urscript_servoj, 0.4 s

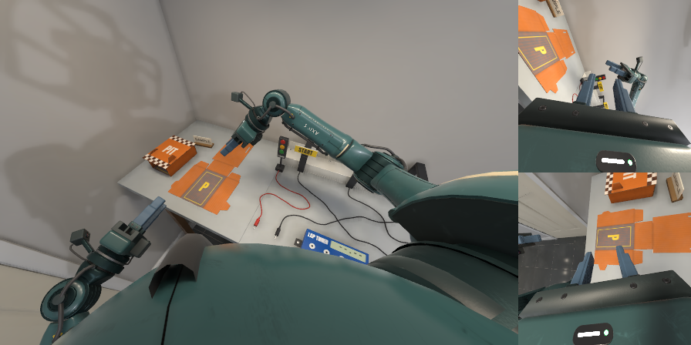R joints 49 33 -43 95 -103 72 -13, 534 -71 223, 23 66 -72, 84 -50 -19, 41. L joints -23 13 4 126 -89 40 -7, 398 137 205, 72 -69 2, -31 -30 90, 33. Torso joints 463. Base. Camera 103 -26 588, 62 -22 -75, -33 -94 0
servoj([0.8617, 0.5715, -0.7534, 1.6573, -1.7909, 1.2532, -0.2212]) # right
rq_move(159) # right
servoj([-0.3970, 0.2304, 0.0671, 2.1935, -1.5602, 0.7063, -0.1214]) # left
rq_move(178) # left
set_torso([0.463])
set_base([0.000, 0.000, 0.0000])

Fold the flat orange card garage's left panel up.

servoj([0.9846, 0.3499, -0.9257, 1.4841, -2.1051, 1.3115, 0.0295]) # right
servoj([-0.4625, 0.2553, 0.1559, 2.1296, -1.3828, 0.7724, 0.0102]) # left
